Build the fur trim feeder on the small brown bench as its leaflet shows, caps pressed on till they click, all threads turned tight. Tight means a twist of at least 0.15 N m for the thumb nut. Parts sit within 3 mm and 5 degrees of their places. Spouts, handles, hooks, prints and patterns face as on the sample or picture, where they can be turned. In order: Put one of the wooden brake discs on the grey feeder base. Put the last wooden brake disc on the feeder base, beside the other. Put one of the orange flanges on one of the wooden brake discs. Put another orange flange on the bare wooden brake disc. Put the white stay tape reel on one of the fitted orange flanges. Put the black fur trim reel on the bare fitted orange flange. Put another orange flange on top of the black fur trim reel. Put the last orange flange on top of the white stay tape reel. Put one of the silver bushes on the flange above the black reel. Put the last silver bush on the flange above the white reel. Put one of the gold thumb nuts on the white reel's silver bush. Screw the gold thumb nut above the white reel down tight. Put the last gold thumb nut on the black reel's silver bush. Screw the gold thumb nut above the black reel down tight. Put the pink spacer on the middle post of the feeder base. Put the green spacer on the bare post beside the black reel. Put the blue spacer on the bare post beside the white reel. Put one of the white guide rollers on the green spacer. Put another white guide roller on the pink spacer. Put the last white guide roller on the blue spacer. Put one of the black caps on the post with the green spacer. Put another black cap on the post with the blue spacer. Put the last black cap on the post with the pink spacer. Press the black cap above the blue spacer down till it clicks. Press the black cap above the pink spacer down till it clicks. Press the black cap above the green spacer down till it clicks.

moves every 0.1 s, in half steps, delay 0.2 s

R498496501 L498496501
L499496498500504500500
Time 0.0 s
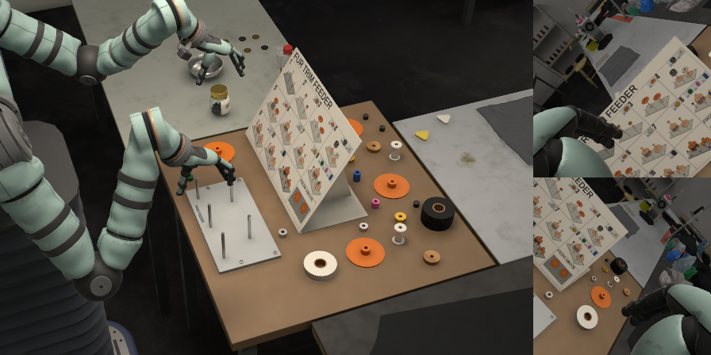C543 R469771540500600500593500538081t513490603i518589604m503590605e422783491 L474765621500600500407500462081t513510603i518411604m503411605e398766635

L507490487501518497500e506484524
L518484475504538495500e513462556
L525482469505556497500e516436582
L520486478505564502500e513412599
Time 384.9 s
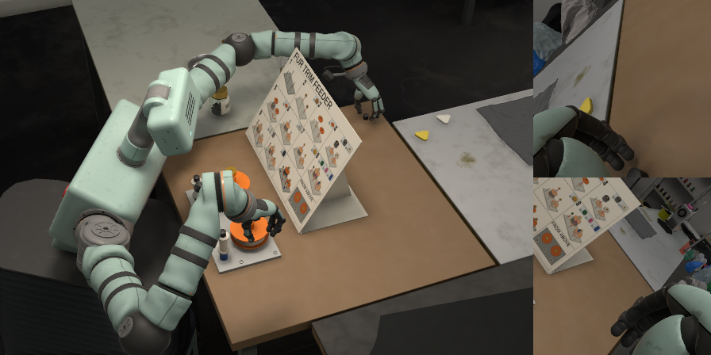C543 R497797531500600500585500553032t513517605i518561605m503561605e444795468 L570852697500600500421500561028t512481604i518441605m503441605e480807711

Lt500496500i500505500m500505500
Lt500496500i500506500m500505500
Lt500496500i500506500m500505500
Lt500496500i500506500m500505500
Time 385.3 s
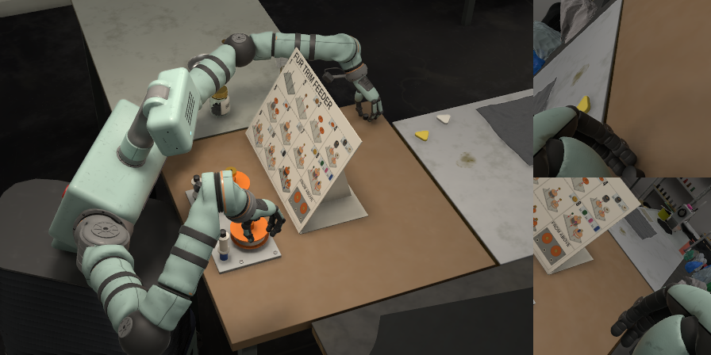C543 R497797530500600500585500553032t513517605i518561605m503561605e444795468 L570853697500600500421500561018t513477604i518447606m504447605e480807711

Lt500498500i500507499m500505500
Lt500501500i500502499m500505500
Lt500495499i500504499m500500499
Lt501490497i500505498m500500499
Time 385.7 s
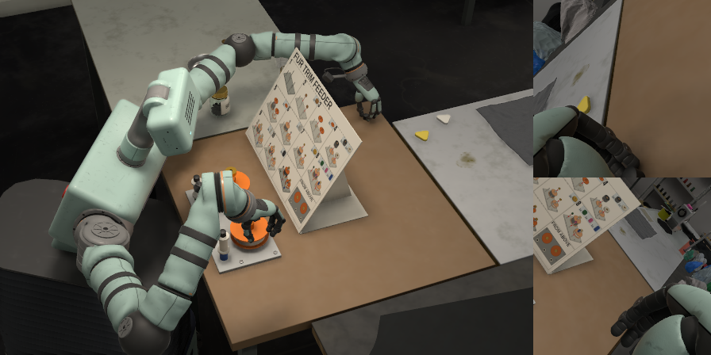C543 R497797530500600500585500553032t513517605i518561605m503561605e444795468 L570853697500600500421500561010t513475605i518452606m503452605e480807711

Lt501486496i499508497m500501498
L497496499
L497490499i499508497m500504498
L496472500t502491498i500507498
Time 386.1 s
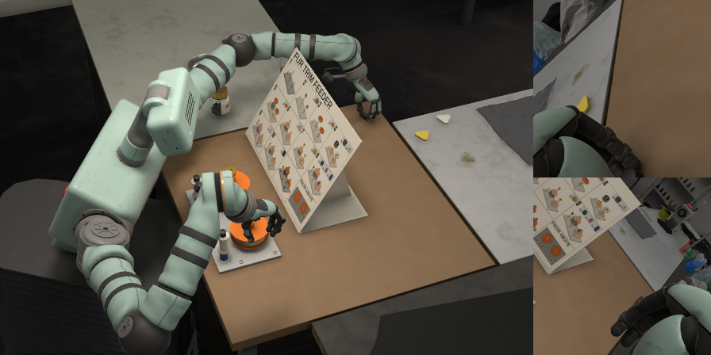C543 R497797530500600500585500553032t513517605i518561605m503561605e445795468 L570853697500600500421500561008t512473604i518453605m503452605e480807711

L496450500t501493498i500505498m500503499
L496424497
L497404499
L497392499499502498500t501492498
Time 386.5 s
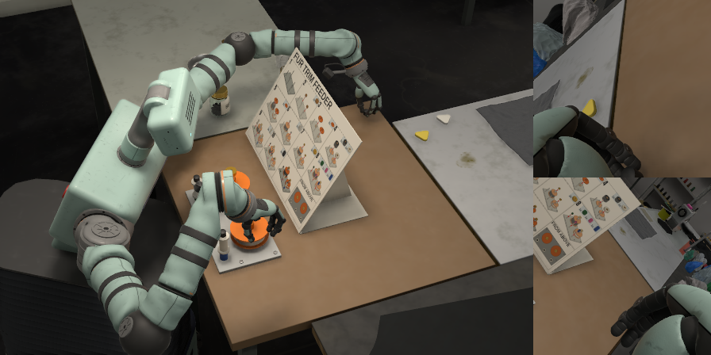C543 R497797531500600500585500553032t513517605i518561605m503561605e444795468 L570846697500600500421500561008t512473604i518453606m503452605e480804711

L495388496500504500500
L488390486500504500500t501491498i499506498m501503499
L478392475t501490497i499507498
L469396467t501491498i499506498
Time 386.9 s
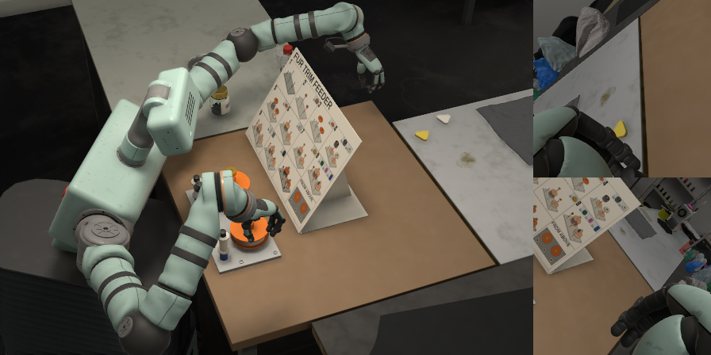C543 R497797531500600500585500553032t513517605i518561605m503561605e444795468 L569823697500600500422500563008t512473604i518453605m503452605e484799707

L463402459t501492498
L459406452501496502500t501491497
L457410448501494502500t502489497i499507498
L455416440500492500500m500504498e499470489
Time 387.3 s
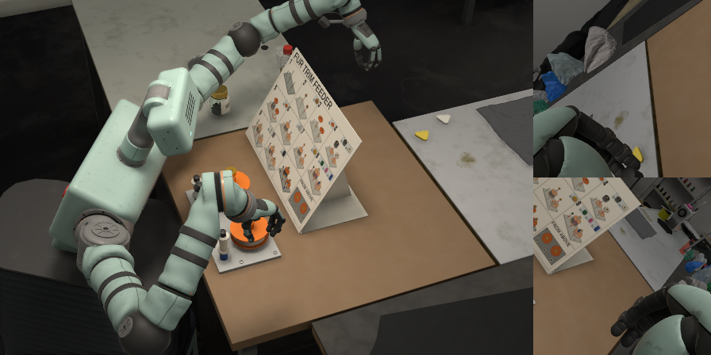C543 R497797530500600500585500553032t513517605i518561605m503561605e444795468 L564803690500600500422500563008t512473604i518453606m504452605e483794706

L452422435500490500500i499508497
L450430427500492500500
L451442419499494503500t501489497
L451456410499498503500
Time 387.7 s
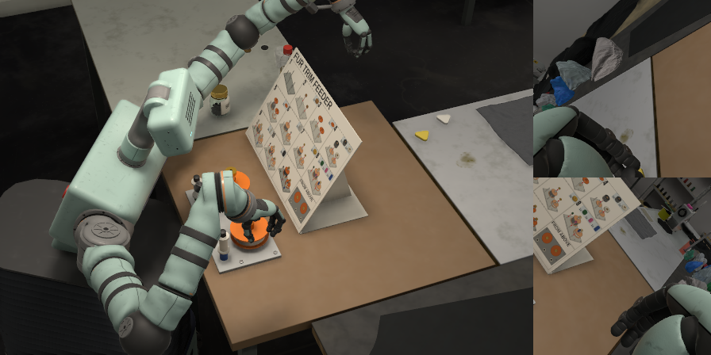C543 R497797530500600500585500553032t513517605i518561605m503561605e445795468 L554785678500600501419499558008t513473604i517453606m503452605e482788705

L455470404498504501500
L455482401498512501500
L456492399498520501500
L458502398498526501500
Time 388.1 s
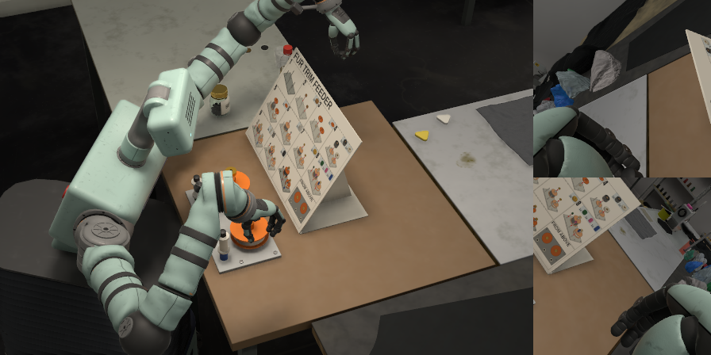C543 R497797530500600500585500553032t513517605i518561605m503561605e445795468 L544776658499600501418499557008t513473605i517453606m503452605e484784701

L459510400498532501500
L458514398497534499500
L458516398497534499500
L457516401498532501500
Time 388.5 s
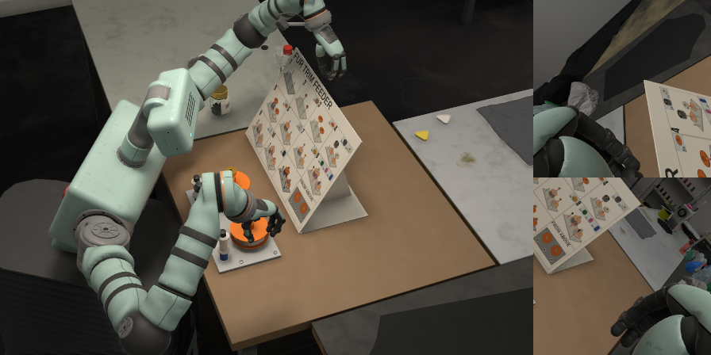C543 R497797530500600500585500553032t513517605i518561605m503561605e445795468 L535776636500600501429499571008t513473605i517453606m503452605e489782696

L457518401498530501500
L454522402496526502500
L452526403496522502500
L449528407497518499500t500489497
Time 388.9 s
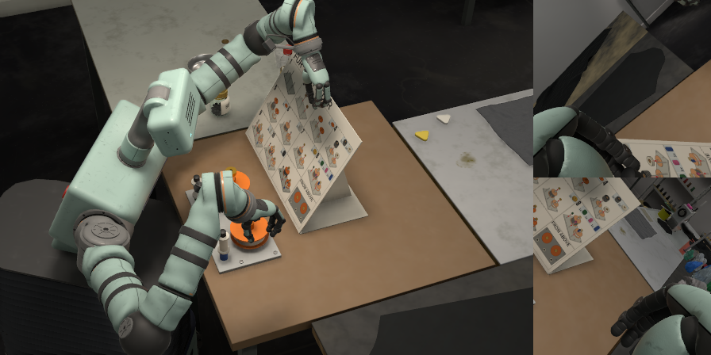C543 R497797530500600500585500553032t513517605i518561605m503561605e445795468 L526780614500600501448499585008t513473605i517453606m503452605e496782687

L450530413497514499500
L454526425498510501500
L463522438498508501500
L473516458t501490497i500506498m500503499
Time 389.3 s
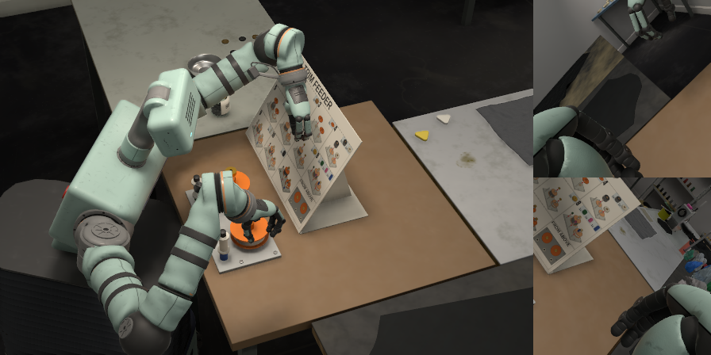C543 R497797530500600500585500553032t513517605i518561605m503561605e445795468 L515788592501600500461500592008t512473605i517453606m503452605e503782674

L482510473498502501500
L489502488
Lt501492497i500505498
hold
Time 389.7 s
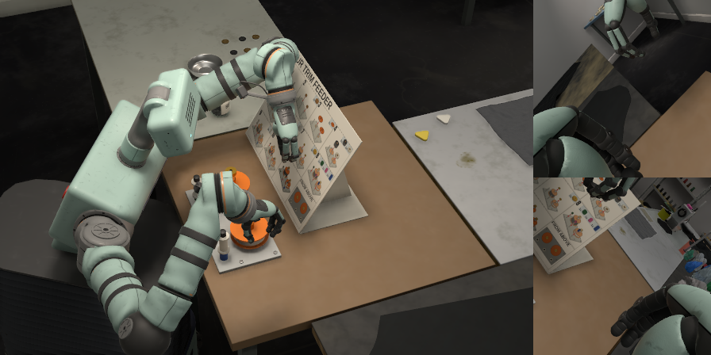C543 R497797530500600500585500553032t513517605i518561605m503561605e445795468 L510791583500600500464500593008t512473605i518453606m503452605e505782669

hold
Lt501492498
hold
L499498503
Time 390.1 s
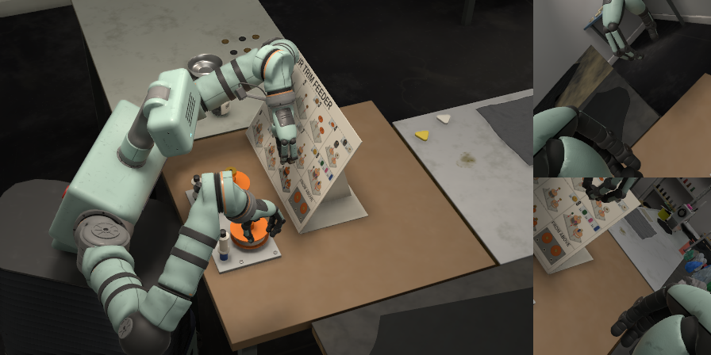C543 R497797530500600500585500553032t513517605i518561605m503561605e445795468 L509791583500600500464500593008t512473604i518453605m503452605e505783669

L500498504
hold
hold
hold
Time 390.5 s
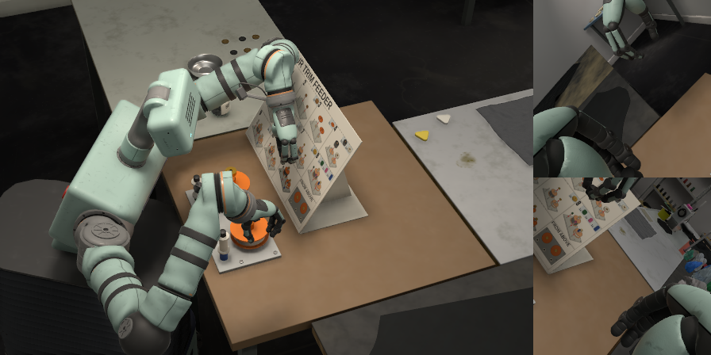C543 R497797530500600500585500553032t513517605i518561605m503561605e445795468 L510791583500600500464500593008t512473604i518453605m503452605e505783669

B496500501
B484502503
B469504506
B456505509
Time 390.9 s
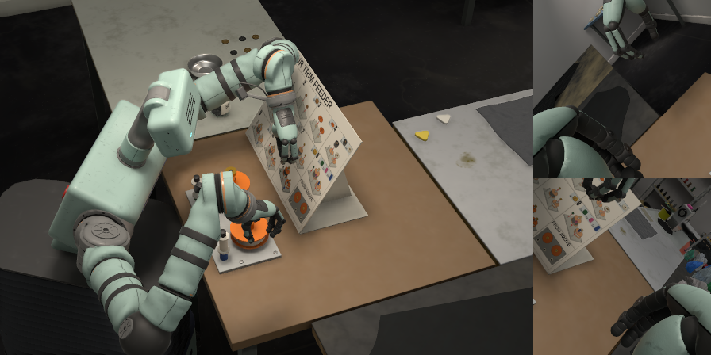C543 R497797530499600501585500553032t513517605i518561605m503561605e444795468 L509792583500600500463500593008t512473604i518453605m503452605e504783670

B449505511
B447505511
B453505509
B464504507
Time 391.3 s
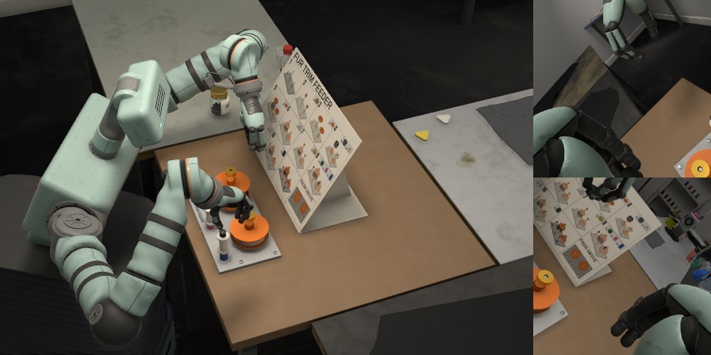C543 R478796541500600500583500555032t513517605i518561605m503561605e430795475 L489790594501600499461501592008t512473604i518453605m503452605e486782678

B479502505
R506502499
hold
hold
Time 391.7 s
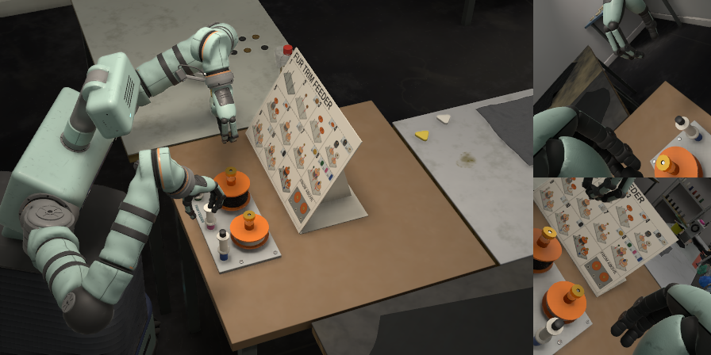C543 R467796547500600500582500557032t513517605i518561605m503561605e419795481 L477791600501600499459501591008t512473604i518453605m503452605e469783685

hold
hold
hold
hold
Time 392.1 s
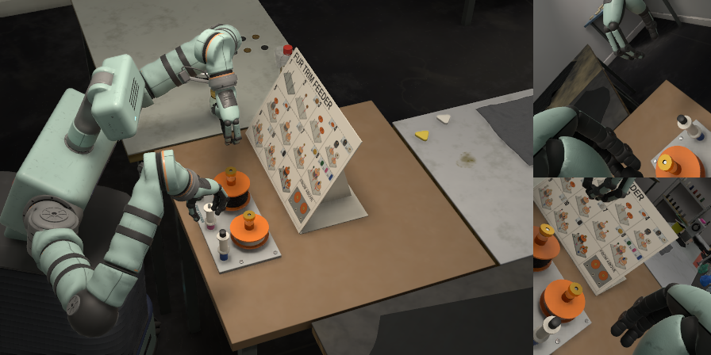C543 R468797546500600500582500557032t513517605i518561605m503561605e419795481 L478791599500600500459500591008t512473604i518453605m503452605e469783685

hold
hold
hold
L489512497500504500500
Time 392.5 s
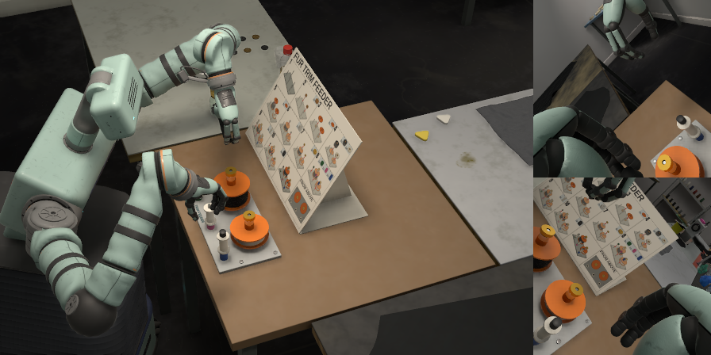C543 R468797546500600500582500557032t513517605i518561605m503561605e418795481 L478791599500600500459500591008t512473604i518453605m503452605e469783685

L483530489500508500500
L479548482500516500500
L472560476500524500500
L469566475500528500500
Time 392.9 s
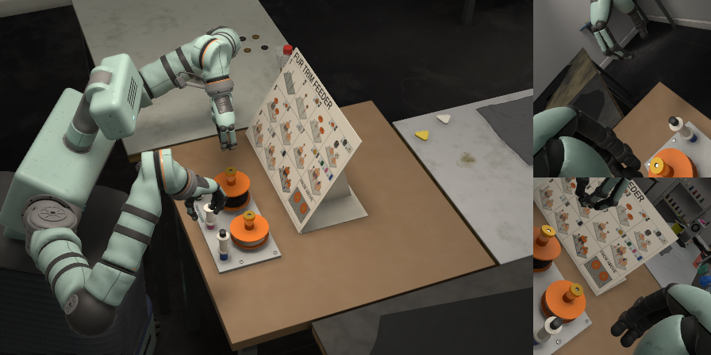C543 R468797546500600500582500557032t513517605i518561605m503561605e418795481 L476796598500600500463500593008t512473604i518453605m503452605e470785685

L469566475500530500500
L469568475500530500500
L470570477500526500500
L478564484500518500500t502492498
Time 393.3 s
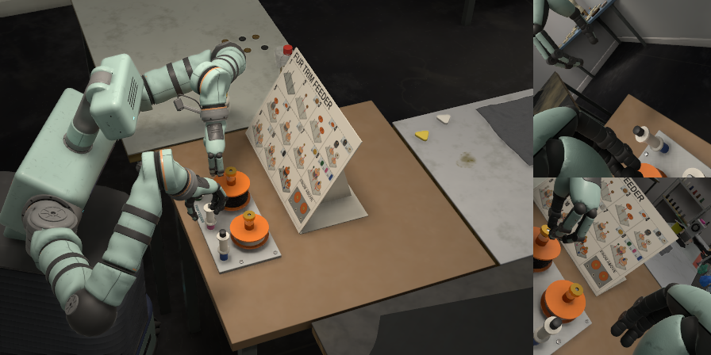C543 R468797546500600500582500557032t513517605i518561605m503561605e418795481 L470811592500600500484500599008t512473604i518453605m503452605e474795682

L490556494500508500500
L496542500500504500500
L498526501
L498510501
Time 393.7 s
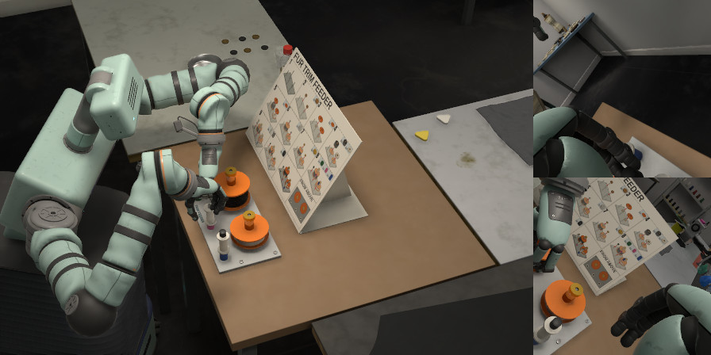C543 R468797546500600500582500557032t513517605i518561605m503561605e418795481 L466825589500600500495500600008t513473604i518453605m503452605e477805680

hold
hold
L498506501
L498514501
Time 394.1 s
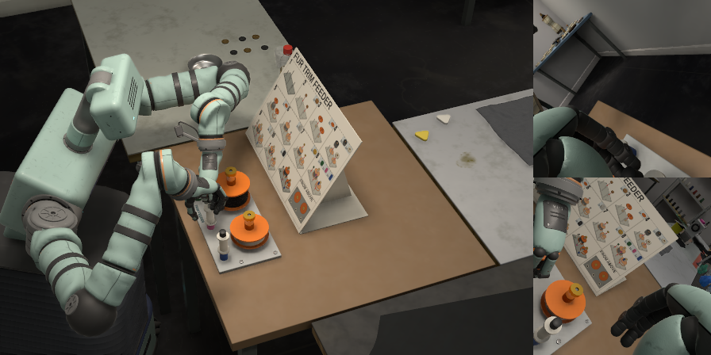C543 R468797546500600500582500557032t513517605i518561605m503561605e418795481 L466828589500600500496500600008t513473604i518453605m503452605e477808680

L498512501
L498508501
L496506502
L498504501
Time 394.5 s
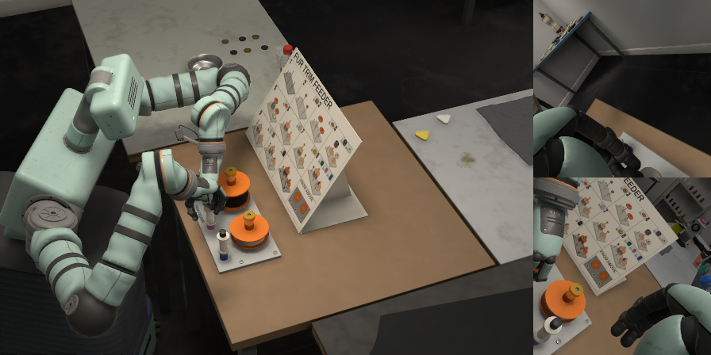C543 R468797546500600500582500557032t513517605i518561605m503561605e418795481 L466831589500600500496500600008t513473604i518453605m503452605e477810680

L498504501e501518497
L498506501
L498504501
hold
